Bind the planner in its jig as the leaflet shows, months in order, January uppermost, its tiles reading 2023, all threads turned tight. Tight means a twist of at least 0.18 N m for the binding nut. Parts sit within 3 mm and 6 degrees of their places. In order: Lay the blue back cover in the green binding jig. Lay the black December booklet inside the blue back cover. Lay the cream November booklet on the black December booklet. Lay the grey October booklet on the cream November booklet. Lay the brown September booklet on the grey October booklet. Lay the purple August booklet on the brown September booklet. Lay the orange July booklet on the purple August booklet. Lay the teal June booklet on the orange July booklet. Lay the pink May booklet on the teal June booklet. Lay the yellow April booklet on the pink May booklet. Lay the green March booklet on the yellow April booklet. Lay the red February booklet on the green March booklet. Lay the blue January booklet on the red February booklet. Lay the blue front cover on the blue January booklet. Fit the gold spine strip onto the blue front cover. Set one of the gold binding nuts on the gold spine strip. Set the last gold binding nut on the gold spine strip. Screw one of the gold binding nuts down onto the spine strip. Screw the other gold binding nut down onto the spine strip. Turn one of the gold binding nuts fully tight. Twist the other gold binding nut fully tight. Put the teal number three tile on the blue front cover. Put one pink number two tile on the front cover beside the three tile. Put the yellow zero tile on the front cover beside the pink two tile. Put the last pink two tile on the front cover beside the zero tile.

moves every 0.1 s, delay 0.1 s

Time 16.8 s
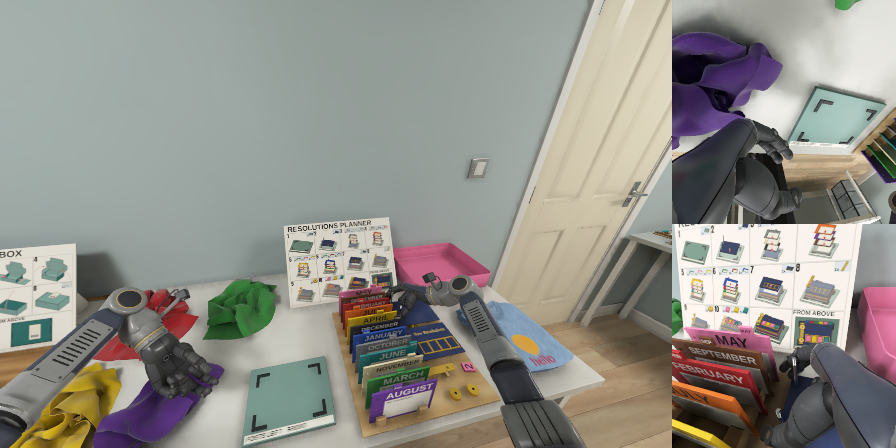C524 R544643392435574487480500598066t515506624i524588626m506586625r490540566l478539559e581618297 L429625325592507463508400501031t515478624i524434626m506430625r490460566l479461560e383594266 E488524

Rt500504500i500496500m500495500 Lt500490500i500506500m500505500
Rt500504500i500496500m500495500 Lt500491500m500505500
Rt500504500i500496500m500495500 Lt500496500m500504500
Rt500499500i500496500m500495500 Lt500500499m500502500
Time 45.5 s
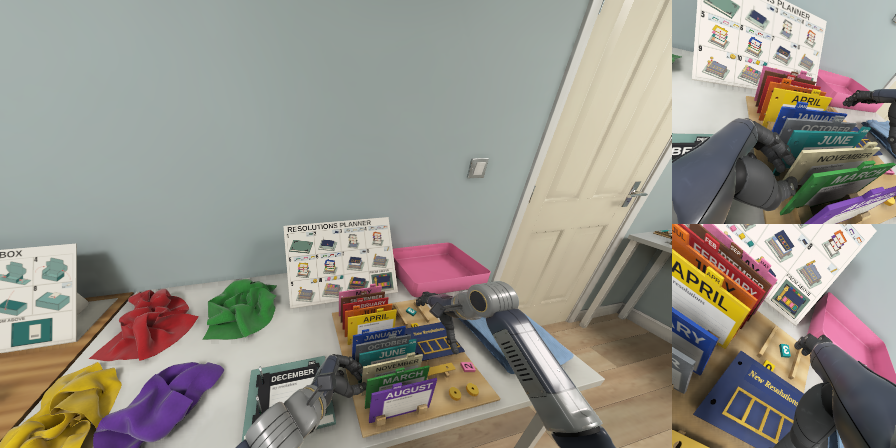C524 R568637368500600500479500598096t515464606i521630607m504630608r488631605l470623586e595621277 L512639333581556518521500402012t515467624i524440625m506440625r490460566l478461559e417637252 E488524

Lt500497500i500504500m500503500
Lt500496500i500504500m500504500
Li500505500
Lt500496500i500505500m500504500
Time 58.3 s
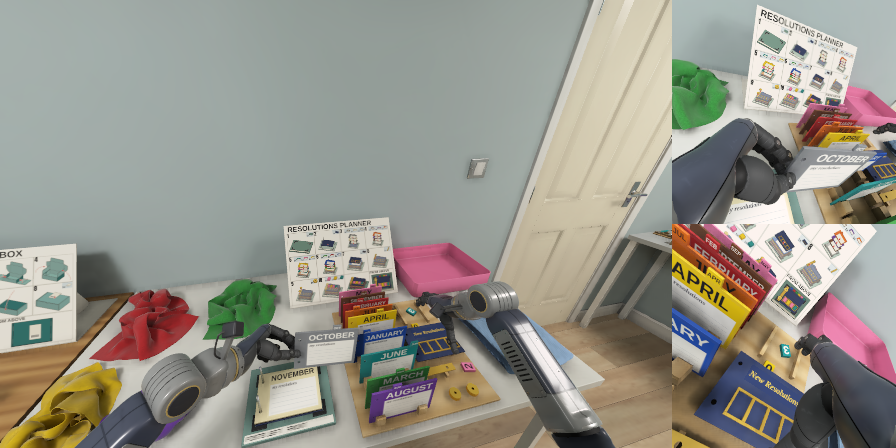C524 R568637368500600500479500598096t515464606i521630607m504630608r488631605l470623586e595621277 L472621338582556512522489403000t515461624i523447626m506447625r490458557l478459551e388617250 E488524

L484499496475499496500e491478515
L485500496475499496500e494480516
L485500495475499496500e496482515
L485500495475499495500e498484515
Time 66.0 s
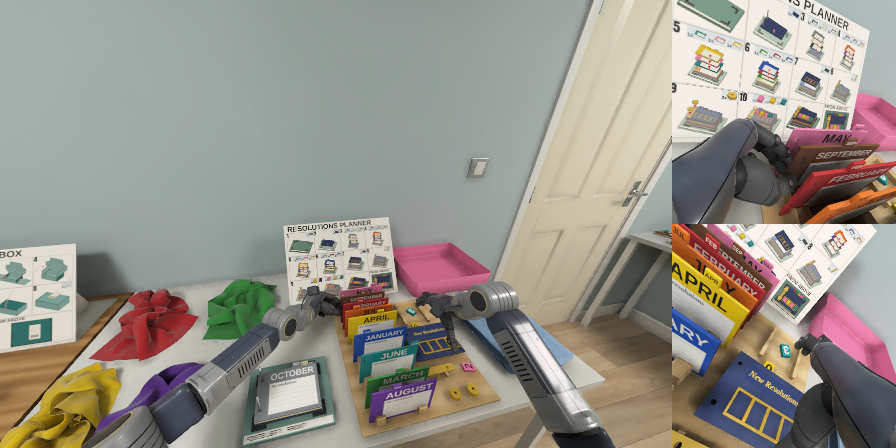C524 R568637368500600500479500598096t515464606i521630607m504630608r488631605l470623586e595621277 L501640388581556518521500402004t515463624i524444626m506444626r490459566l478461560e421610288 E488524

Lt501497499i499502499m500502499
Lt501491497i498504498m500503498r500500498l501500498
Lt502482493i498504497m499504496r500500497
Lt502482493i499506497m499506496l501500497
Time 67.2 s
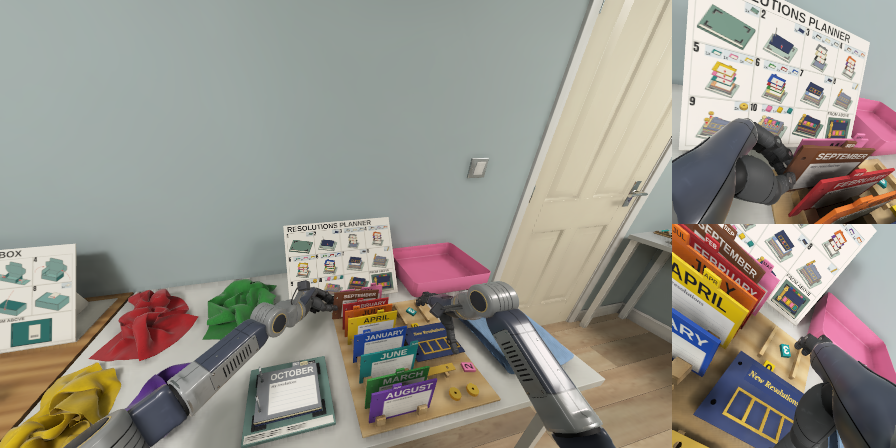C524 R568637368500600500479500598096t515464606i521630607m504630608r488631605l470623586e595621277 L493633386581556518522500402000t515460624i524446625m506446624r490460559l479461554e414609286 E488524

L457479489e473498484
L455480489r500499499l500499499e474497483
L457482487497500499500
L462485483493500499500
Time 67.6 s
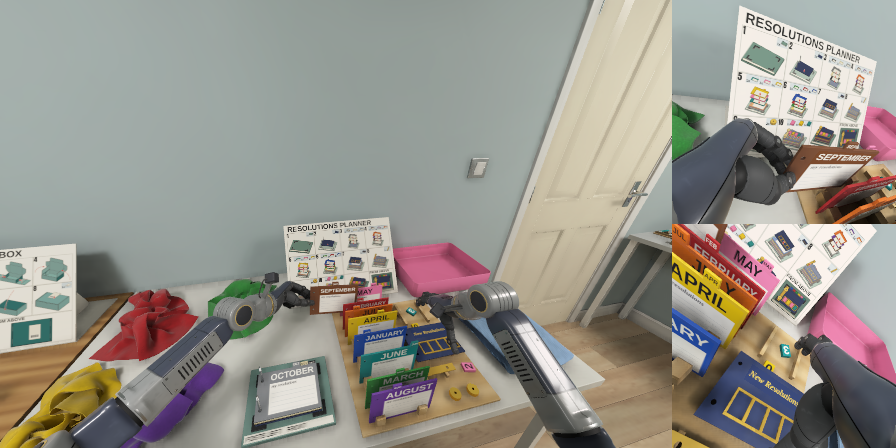C524 R568637368500600500479500598096t515464606i521630607m504630608r488631605l470623586e595621277 L475625382581556518522500402000t515460624i524446625m507446625r490459557l479460552e402608278 E488524

L472490478487500498500t501485495r499499499l500499499
L481494473482500496500
L488497470478500495500e486487494
L490499468475499495500
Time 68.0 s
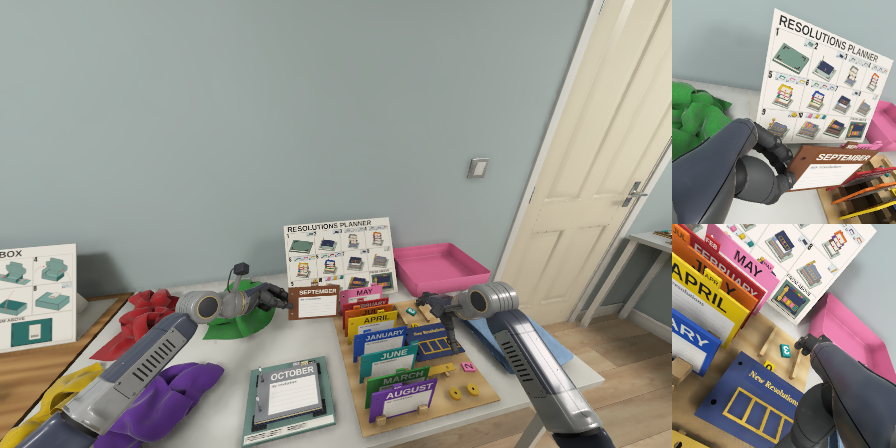C524 R568637368500600500479500598096t515464606i521630607m504630608r488631605l470623586e595621277 L462620373583555508522482404000t515460624i524446625m507446625r490458556l478459551e394605272 E488524

L491501467474499496500
L491501467474500496500
L491500468473499495500
L491501468473499495500e494490499
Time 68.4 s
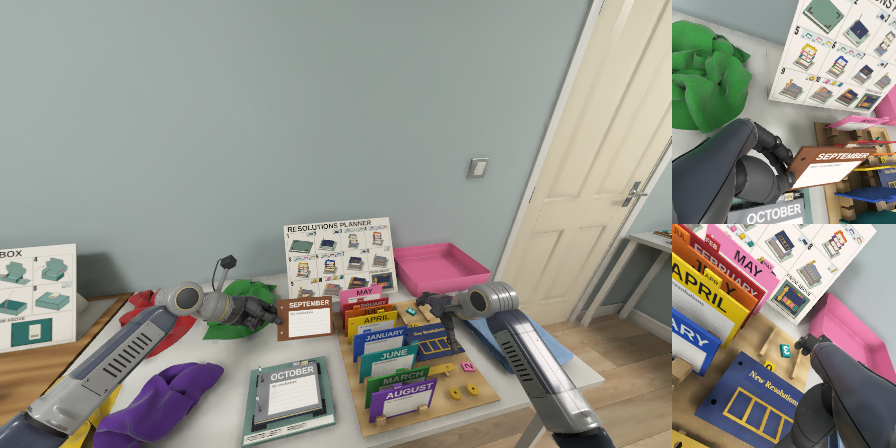C524 R568637368500600500479500598096t515464606i521630607m504630608r488631605l470623586e595621277 L458620358586549490521446418000t515460624i524446625m507446625r490458556l478459551e389600270 E488524

L491501468474500495500e495491499
L490501467474499495500e496495498
L491502467474499495500e497497497
L492504468474500495500
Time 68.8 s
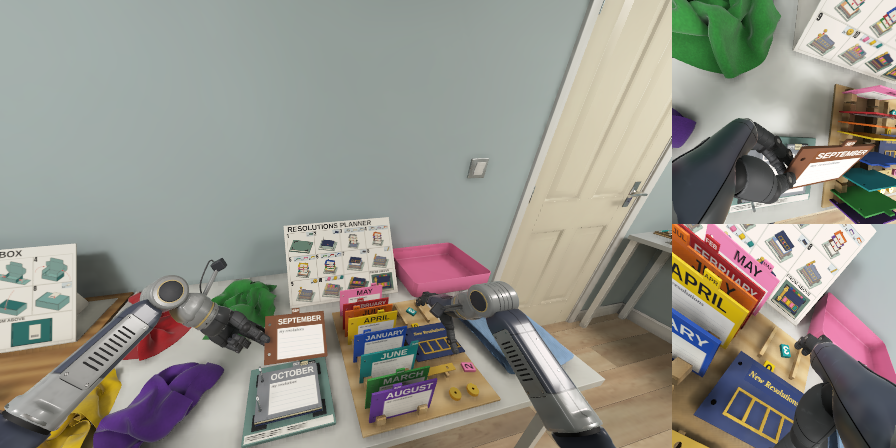C524 R568637368500600500479500598096t515464606i521630607m504630608r488631605l470623586e595621277 L454620343590535475517417446000t515460624i524446625m507446625r490458556l478459551e386597269 E488524

L493509474475500496500
L495515481477499496500
L498522488480499496500
L499525495483500497500
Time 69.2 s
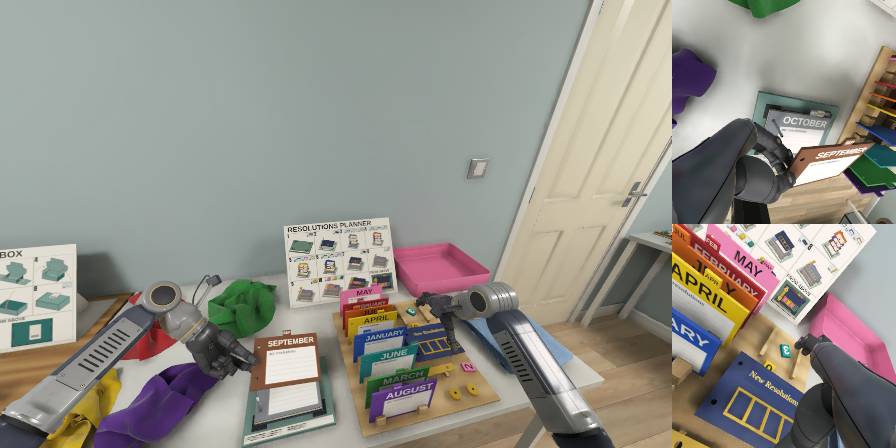C524 R568637368500600500479500598096t515464606i521630607m504630608r488631605l470623586e595621277 L451623332593517466511403480000t515460624i524446625m506446625r490458556l478459551e386599268 E488524

L500521498487500498500
L500514499492500499500
L500507499
hold
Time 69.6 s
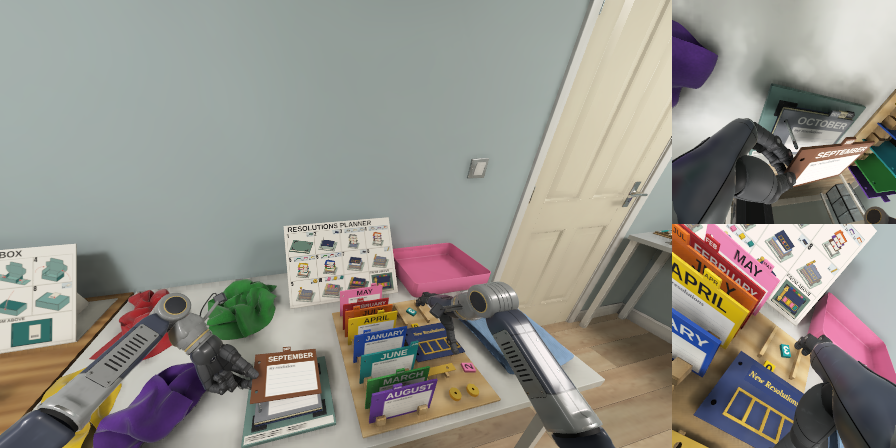C524 R568637368500600500479500598096t515464606i521630607m504630608r488631605l470623586e595621276 L451632330593507464508400500000t515460624i524446625m507446625r490458556l478459551e390602271 E488524

hold
hold
hold
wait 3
L500501499500500497500
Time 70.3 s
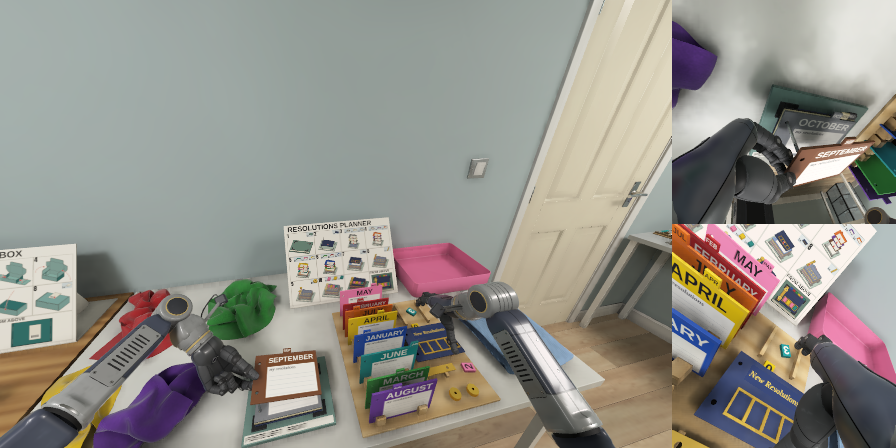C524 R568637368500600500479500598096t515464606i521630607m504630608r488631605l470623586e595621277 L451633330593507464508400501000t515460624i524446625m507446625r490458556l478459551e390602271 E488524

L500503498500500495500
L500504498499500496500
L499504498
L500505499500500499500
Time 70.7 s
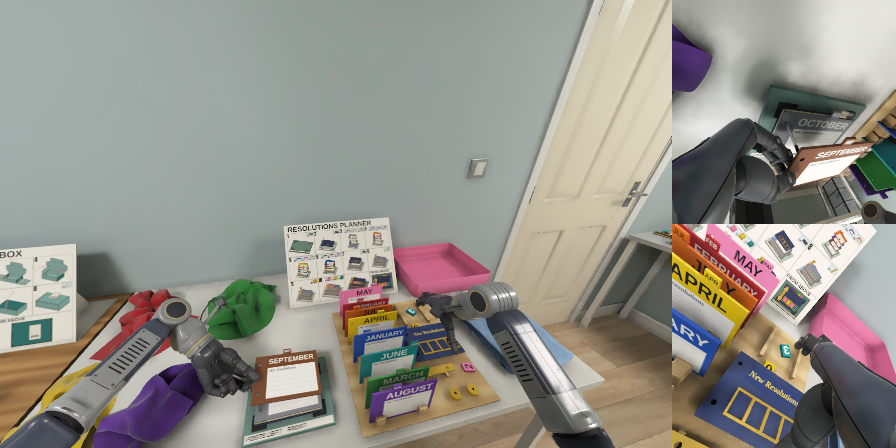C524 R568637368500600500479500598096t515464606i521630607m504630608r488631605l470623586e595621277 L451634330593502464503400501000t515460624i524446625m507446625r490458556l478459551e391604271 E488524

L500506499e500499501
L500505499
L499503499
hold
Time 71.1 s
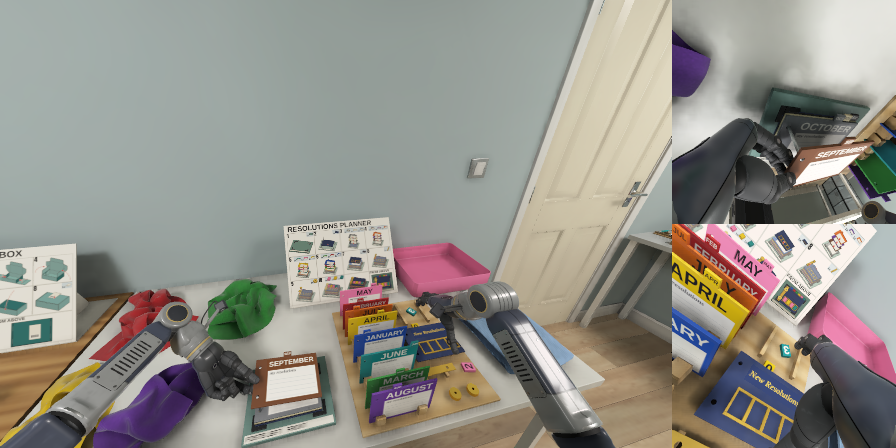C524 R568637368500600500479500598096t515464606i521630607m504630608r488631605l470623586e595621277 L451636330593501464502400502000t515461624i524446625m506446625r490458556l478459551e391604271 E488524

L500500499
hold
hold
L500505499499500506500
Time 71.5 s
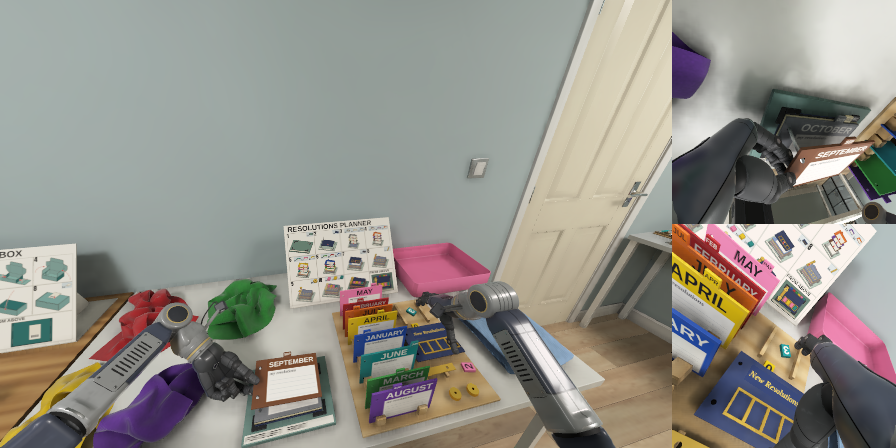C524 R568637368500600500479500598096t515464606i521630607m504630608r488631605l470623586e595621277 L451637330593501464502400502000t515461624i524446625m506446625r490458556l478459551e391604271 E488524

L500511499498500511500
L500512499498500511500
L500509500498500510500t501488496i498506498m499505498
L499505500499500506500t500496498i499502499m500502499
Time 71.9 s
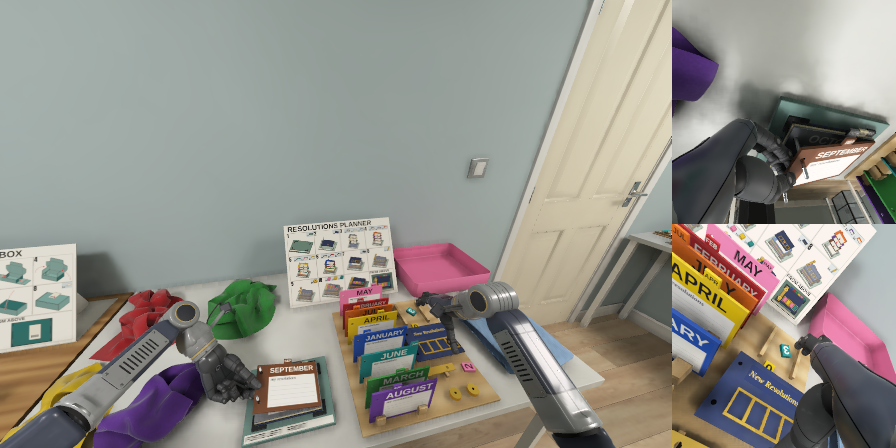C524 R568637368500600500479500598096t515464606i521630607m504630608r488631605l470623586e595621277 L451641330592513464516401505000t515460624i524446625m507446625r490458556l478459551e391602272 E488524

L497501500500500503500t500501500i500499500m500499500
L491499502t500502500i501497500m500498500
L485497505t501503500i501496500m500497500
L483489506505501501500i500497500
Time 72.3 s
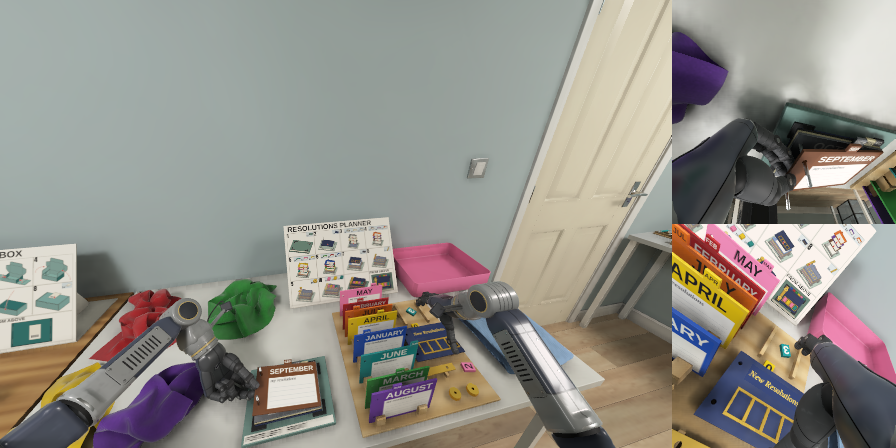C524 R568637368500600500479500598096t515464606i521630607m504630608r488631605l470623586e595621277 L448642331592517464521402505003t514463624i524444625m506445625r490458556l478459551e392601274 E488524

L484478505510501501500t500503500i500497500m500497500
L488465503517502501500t500502500m500497500r500500501l500500501e483486487
L495457500522503502500r500500503l500500503e480485482
L505462495525503501500t500501500r500501503l500501503e482494478
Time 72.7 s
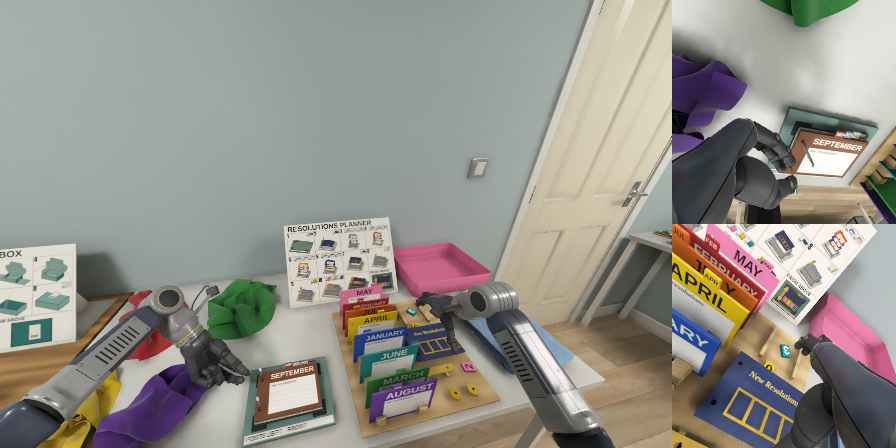C524 R568637368500600500479500598096t515464606i521630607m504630608r488631605l470623586e595621277 L442631334590526466522404485010t515466624i524441625m506441625r490458556l478459551e387596271 E488524

L513473491526503500500r500502507l501502506
L521485488526504498500i499499500r500501504l501501503
L527495485526505497500r500500504l500500503
L529498484527505497500r500500502l500500502
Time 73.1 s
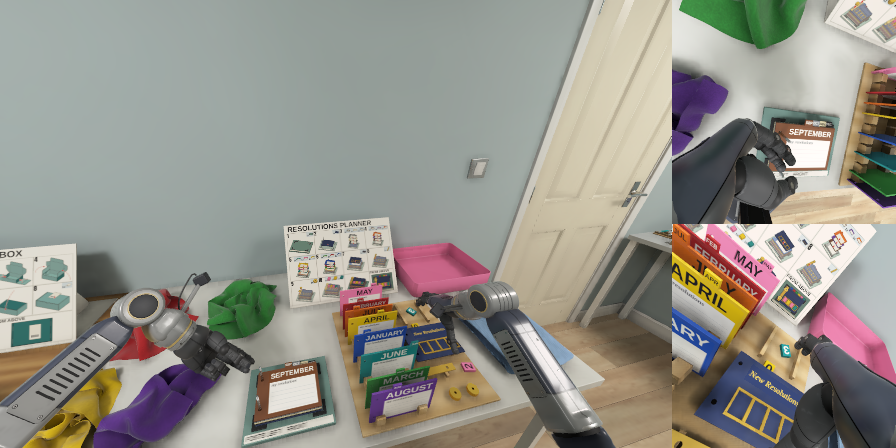C524 R568637368500600500479500598096t515464606i521630607m504630608r488631605l470623586e595621277 L449622330589538474520417448011t515466624i524440625m506440625r490459562l478460557e381598260 E488524

L529499483527505497500e503527472
L530499483526504499500r500500502
L531499482526502501500r500500502l501500501
L533499481526500503500
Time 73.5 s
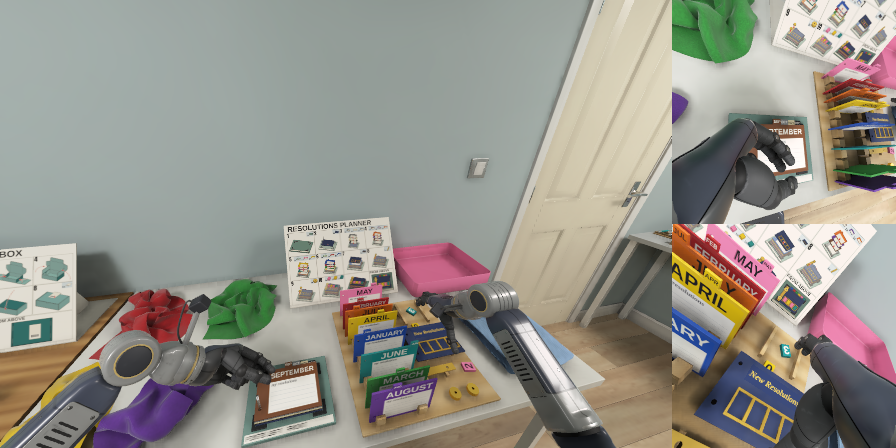C524 R568637368500600500479500598096t515464606i521630607m504630608r488631605l470623586e595621277 L462621324588545485514445418011t515466624i523440625m506440625r490459565l478460558e382609247 E488524

L535499480526499505500
L536500479525498506500
L536501481524497506500
L537504487520497505500e530529488
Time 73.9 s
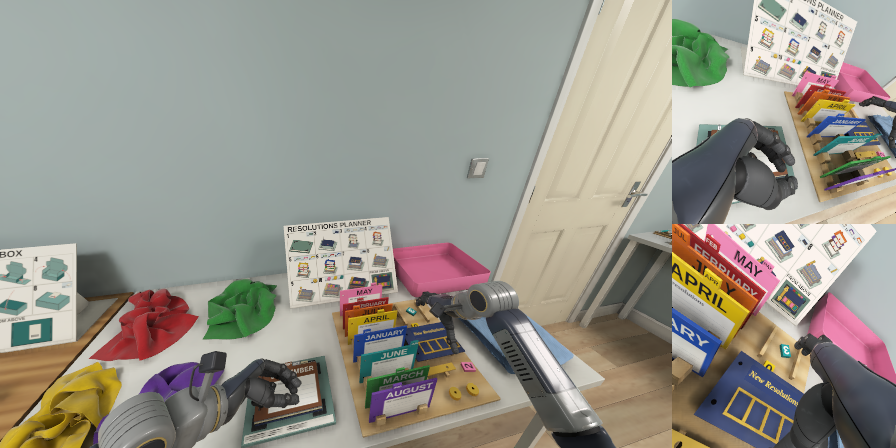C524 R568637368500600500479500598096t515464606i521630607m504630608r488631605l470623586e595621277 L478622316584554506519481404011t515466624i523440625m506440625r490459566l479460559e389622237 E488524

L538509494514498504500
L540516501508499503500
L541521506
L540523508
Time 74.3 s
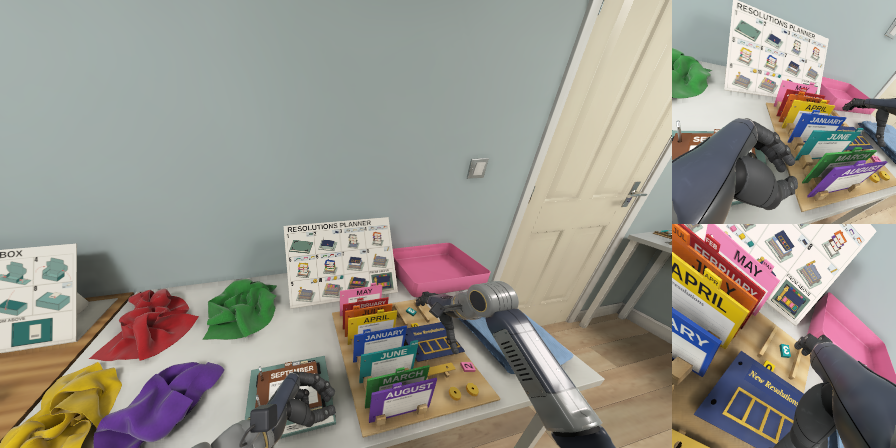C524 R568637368500600500479500598096t515464606i521630607m504630608r488631605l470623586e595621277 L495627315581556518521500402011t515466624i523440625m506440625r490459566l479460559e404635235 E488524

L536521507
L527516505
L516511503
L507506502
